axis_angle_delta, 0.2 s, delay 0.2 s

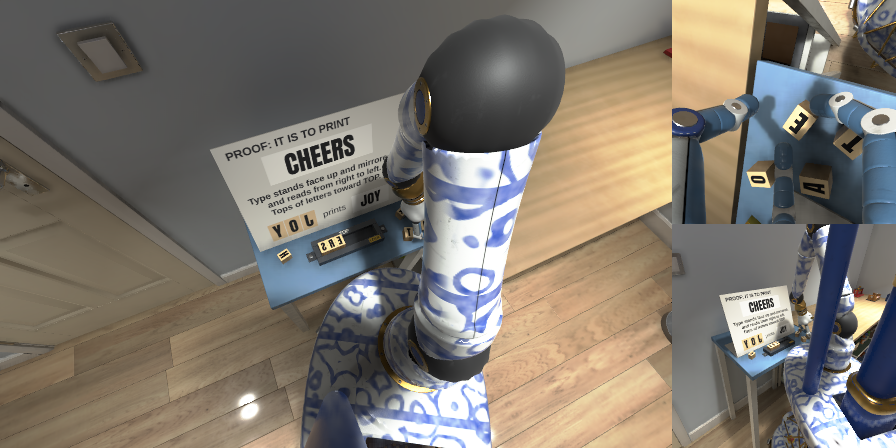R 370 -46 847, 7 -47 -88, -13 87 -48, 50, tips 0 -32 147, 29 17 146, -29 16 146. Base. Head 7 63. Camera 3 158 1493, 45 5 -89, 11 -99 0

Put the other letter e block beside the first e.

position: 0.1 -0.3 -1.3; rotation: 0.62 -0.56 0.55 0.3; gripper: 3.4; thumb: 0.0 0.7 0.0; index: -0.8 -0.5 0.0; middle: 0.8 -0.4 0.0
base: 0.0 0.0 0.0
head: -0.1 -0.1
